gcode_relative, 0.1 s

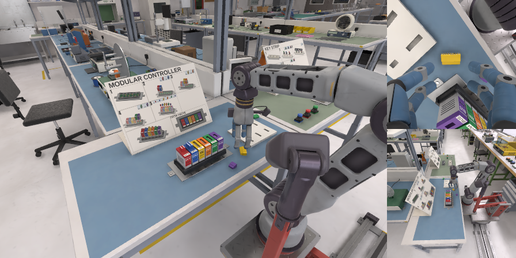R 540 12 63, 0 0 -100, -77 63 0, 54, tips 18 -35 147, 18 35 146, -18 35 146, -18 -35 146. Base. Camera 137 493 520, 69 -46 -55, -57 -82 -4

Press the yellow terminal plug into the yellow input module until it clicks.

G91 G1 X0.0 Y0.0 Z-7.9 A0.0 B0.0 C0.0 S54.4
